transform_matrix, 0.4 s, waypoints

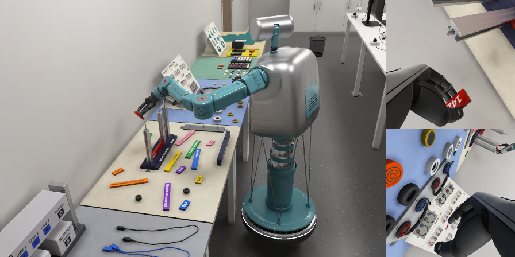R 549 -413 133, 93 -17 -32, 17 98 -1, 27, tips 15 17 124, 15 76 125, 7 44 74. L 562 548 248, 20 82 -54, -87 40 29, 22, tips 15 -29 124, 21 -65 125, 5 -66 125. Base. Camera -656 1661 1005, 55 -69 -47, -80 -59 -6
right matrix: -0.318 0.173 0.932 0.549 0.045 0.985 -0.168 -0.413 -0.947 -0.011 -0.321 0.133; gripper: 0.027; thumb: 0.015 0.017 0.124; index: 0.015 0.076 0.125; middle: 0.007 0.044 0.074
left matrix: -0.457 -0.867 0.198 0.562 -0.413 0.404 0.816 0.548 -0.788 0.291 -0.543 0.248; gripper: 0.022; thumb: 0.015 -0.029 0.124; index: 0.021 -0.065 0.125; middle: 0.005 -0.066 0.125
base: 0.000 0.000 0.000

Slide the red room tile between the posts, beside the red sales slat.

right matrix: -0.318 0.173 0.932 0.549 0.045 0.985 -0.168 -0.413 -0.947 -0.011 -0.321 0.132; thumb: 0.016 0.018 0.124; index: 0.016 0.076 0.125
left matrix: -0.556 -0.786 0.270 0.554 -0.235 0.460 0.856 0.528 -0.797 0.412 -0.441 0.260; gripper: 0.007; thumb: 0.017 -0.047 0.119; index: 0.020 -0.052 0.122; middle: 0.005 -0.058 0.122
